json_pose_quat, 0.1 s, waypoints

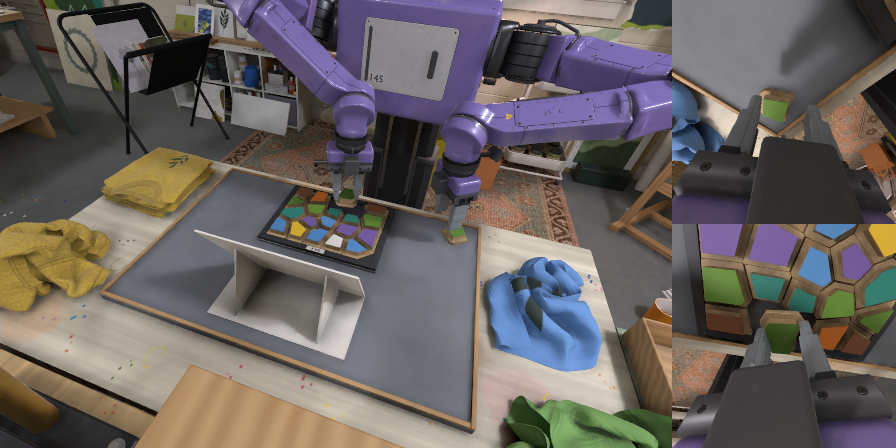R 328 -48 80, 1 -1 -100, 45 -90 1, 35. L 308 185 80, -6 8 -99, -82 -57 1, 51. Base. Camera 930 149 552, -70 -25 -67, -37 93 4
{"right": {"position": [0.328, -0.048, 0.080], "rotation": [0.006, 0.973, 0.229, 0.002], "gripper": 0.035}, "left": {"position": [0.308, 0.185, 0.080], "rotation": [0.022, -0.884, 0.464, 0.047], "gripper": 0.051}, "base": [0.000, 0.000, 0.000]}

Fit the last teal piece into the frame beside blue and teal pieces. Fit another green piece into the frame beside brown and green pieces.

{"right": {"position": [0.320, -0.027, 0.068], "rotation": [0.002, 0.986, 0.169, 0.000], "gripper": 0.032}, "left": {"position": [0.302, 0.208, 0.062], "rotation": [0.027, -0.899, 0.433, 0.059]}, "base": [0.000, 0.000, -0.001]}
